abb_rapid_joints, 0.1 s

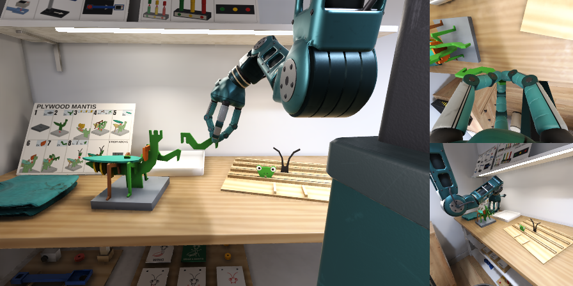R joints 9 -2 115 46 -84 139, 410 72 954, 2 29 -96, -72 -66 -22, 1, tips 0 -7 151, 6 3 151, -12 7 152. Torso joints 795. Base. Camera -142 180 1073, 95 -18 -24, -19 -98 0
MoveAbsJ [8.6,-1.9,115.4,45.7,-83.9,139.3], vmax, fine, tool0;
g_MoveTo 1.5;
Set_thumb [0.0,-6.7,150.6];
Set_index [5.8,3.4,151.0];
Set_middle [-11.8,6.8,152.4];
Set_torso [794.9];
Set_base [0.0,0.0,0.0];

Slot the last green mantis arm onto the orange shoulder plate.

MoveAbsJ [-1.0,1.2,111.5,42.7,-77.9,144.6], vmax, fine, tool0;
g_MoveTo 5.4;
Set_thumb [0.0,5.2,142.8];
Set_index [-12.7,-7.3,137.5];
Set_middle [10.3,-5.7,137.8];
Set_base [0.1,0.0,0.0];
